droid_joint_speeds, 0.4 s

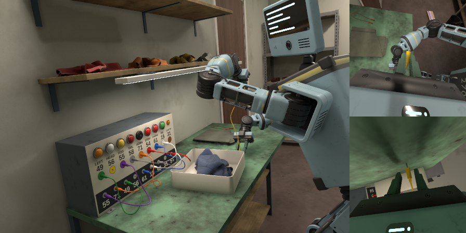R joints 85 30 -78 84 117 -59 112, 472 -9 37, -27 77 -58, -96 -26 9, 34. L joints 134 23 -81 96 117 -60 -9, 465 -70 399, 6 -70 -71, -100 -9 1, 11. Torso joints 423. Base. Camera -330 1144 560, 74 -64 -20, -66 -74 -10

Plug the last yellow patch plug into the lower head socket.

[0.00, -0.01, 0.00, -0.01, -0.01, 0.00, 0.01, 0.70, 0.00, 0.00, 0.00, 0.00, 0.00, 0.00, 0.00, 1.00, 0.000, 0.000, 0.000, 0.000]
